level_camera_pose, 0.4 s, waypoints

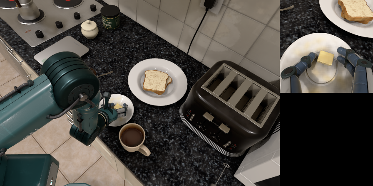R -58 668 384, 35 59 73, 93 -18 -30, 40, tips 0 -28 122, 10 27 123, -10 27 123. Camera 697, 4 83 56, 100 -5 0
R486667346535559573593482470040t500500500i500500500m500500500

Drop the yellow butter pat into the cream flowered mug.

R485669346
